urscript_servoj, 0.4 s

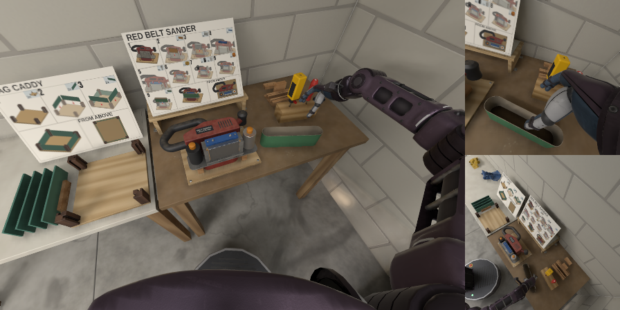R joints 82 49 -90 65 103 -42 11, 639 -248 203, -3 37 -93, 100 8 0, 71, tips 13 -2 104, 19 80 107, 5 81 106, -9 34 55, -18 33 50. Torso joints 723. Base. Head 2 56. Camera 123 0 633, 56 2 -83, 4 -100 0
servoj([1.4244, 0.8549, -1.5691, 1.1344, 1.7914, -0.7300, 0.1994])
rq_move(32)
set_thumb([0.013, -0.002, 0.104])
set_index([0.019, 0.080, 0.107])
set_middle([0.005, 0.081, 0.106])
set_ring([-0.009, 0.034, 0.055])
set_little([-0.018, 0.033, 0.050])
set_torso([0.723])
set_base([0.000, 0.000, 0.0000])
set_head([0.0387, 0.9707])

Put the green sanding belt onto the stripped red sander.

servoj([1.2257, 0.7934, -1.5066, 1.0117, 1.8329, -0.6102, 0.0434])
rq_move(44)
set_thumb([0.013, -0.001, 0.104])
set_index([0.020, 0.081, 0.105])
set_middle([0.005, 0.079, 0.105])
set_little([-0.018, 0.033, 0.049])
